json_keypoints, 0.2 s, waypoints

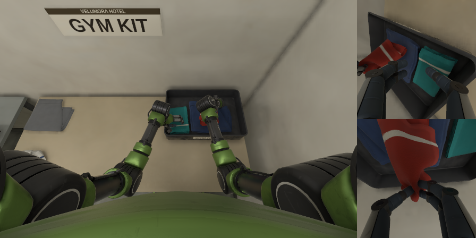R 610 -206 209, 57 0 -82, 0 100 0, 5, tips 0 -13 143, 12 10 144, -12 8 146. L 486 4 164, 16 -60 -79, -20 76 -62, 36, tips 0 27 146, 12 -26 146, -12 -26 147. Base. Head 0 64. Camera 96 0 1028, 44 0 -90, 0 -100 0
{"right": {"points": [541.2, -205.8, 307.3, 610.1, -218.3, 209.1, 610.2, -193.4, 209.1], "thumb": [0.0, -13.0, 142.8], "index": [11.5, 10.1, 144.3], "middle": [-11.5, 8.2, 146.2]}, "left": {"points": [466.7, 75.7, 258.1, 480.1, 25.6, 146.3, 491.5, -17.3, 181.0], "thumb": [0.0, 27.3, 145.5], "index": [11.5, -26.2, 146.5], "middle": [-11.5, -26.2, 146.5]}, "base": [0.0, 0.0, 0.000], "head": [-0.001, 1.117]}

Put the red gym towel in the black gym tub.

{"right": {"points": [480.0, -207.9, 353.6, 553.2, -217.8, 258.5, 553.2, -197.8, 258.6], "thumb": [0.0, 12.2, 128.2], "index": [11.5, -8.2, 135.0], "middle": [-11.5, -15.9, 133.1]}, "left": {"points": [467.2, 75.5, 257.6, 480.2, 25.2, 145.9, 491.2, -17.6, 180.5], "index": [11.5, -26.3, 146.4], "middle": [-11.5, -26.3, 146.4]}, "base": [0.0, -0.6, 0.000]}
